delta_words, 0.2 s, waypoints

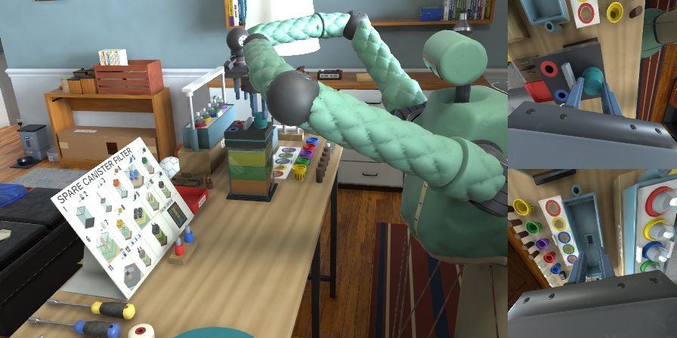R -69 442 1750, 0 100 0, -97 0 24, 22. L -3 431 1470, 0 100 0, 77 0 -64, 32. Base. Camera 717, -2 39 92, 100 5 0

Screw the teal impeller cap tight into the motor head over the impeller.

R right 0 tipaway 0 L down 2 cw 25 close 6 B500500500
